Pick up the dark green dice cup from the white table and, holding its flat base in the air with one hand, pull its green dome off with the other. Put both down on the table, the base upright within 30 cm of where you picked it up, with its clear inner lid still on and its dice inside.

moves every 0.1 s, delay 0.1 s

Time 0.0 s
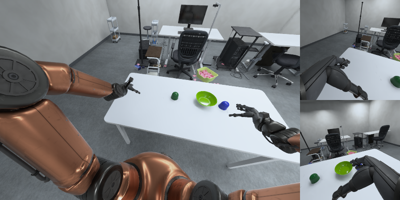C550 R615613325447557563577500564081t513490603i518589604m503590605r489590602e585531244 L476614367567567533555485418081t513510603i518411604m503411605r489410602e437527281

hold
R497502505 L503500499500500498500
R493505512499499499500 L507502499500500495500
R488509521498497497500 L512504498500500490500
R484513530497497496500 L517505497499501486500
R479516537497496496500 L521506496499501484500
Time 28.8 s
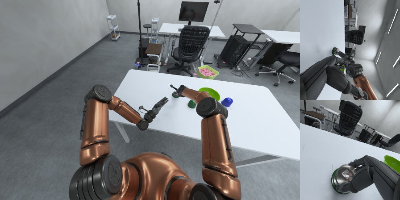C550 R562669411471591531572500569058t513505605i517577608m503574606r489573602e566593310 L524629356573435522476446419081t513511603i517412605m503410605r489410602e437591330

R500498499t500490500i500504499m500513500r500513500
R502491497t500486499i500509498m500515500r500515500
R504483496i500512497
R506475494i500510497
R507468492
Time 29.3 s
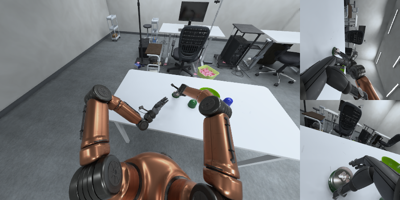C550 R563664410471591531572500569081t512491604i517584606m503589606r489589602e568589309 L524629356573435522476446419081t513511603i517412605m503410605r489410602e437591330

R508462491i500504499
R508460491t500499500i500504499
R507464492
R506470493i500502499
R504478495
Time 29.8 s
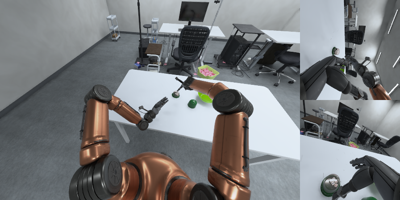C550 R567645405471591531572499569081t512489603i517588605m503590606r489590602e573574304 L524629356573435522476446419081t513511603i517412605m503410605r489410602e437591330

R502485497
R501492499
hold
hold
hold
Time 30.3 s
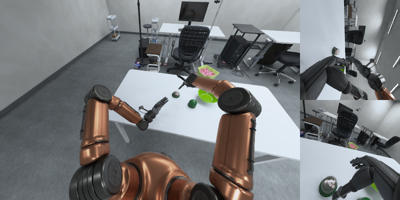C550 R568640404471591531572500569081t512489603i517589604m503590606r489590602e575570301 L524629356573435522476446419081t513511603i517412605m503410605r489410602e437591330

hold
hold
hold
hold
hold
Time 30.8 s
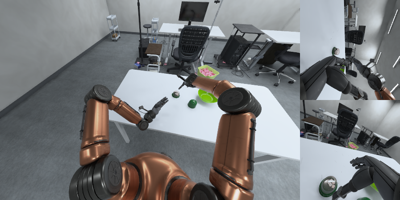C550 R568640404471591531572500569081t512489603i517589604m503590606r489590602e575570301 L524629356573435522476446419081t513511603i517412605m503410605r489410602e437591330

hold
hold
hold
hold
hold
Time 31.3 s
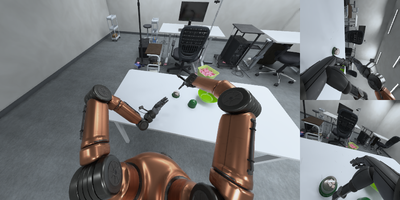C550 R568640404471591531572500569081t512489603i517589604m503590606r489590602e575570301 L524629356573435522476446419081t513511603i517412605m503410605r489410602e437591330

done
